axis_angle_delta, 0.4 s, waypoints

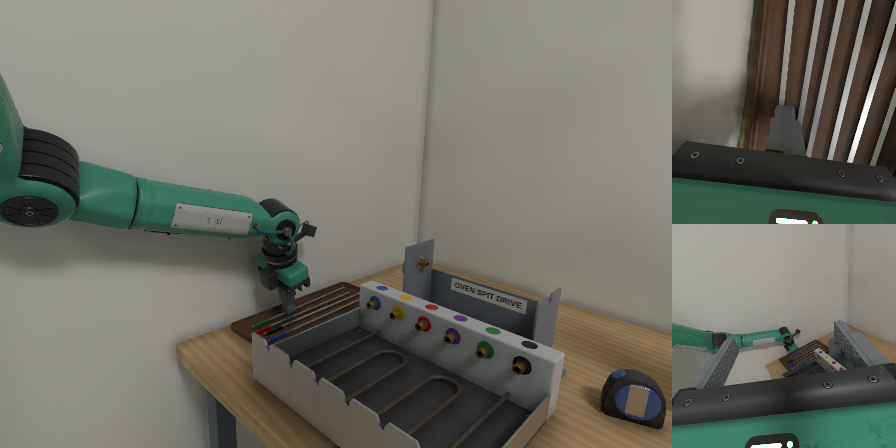R 467 -68 594, 26 96 -7, 96 -27 -4, 110. L 608 581 24, 22 19 -96, 19 -97 -15, 0. Camera 235 -140 407, 54 80 -24, 83 -56 2

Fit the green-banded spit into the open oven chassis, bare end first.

right position: 0.3 -0.6 -0.1; rotation: 0.61 0.46 -0.65 0.2
left position: 0.2 -0.4 0.0; rotation: 0.90 0.42 -0.07 0.1; gripper: 0.0
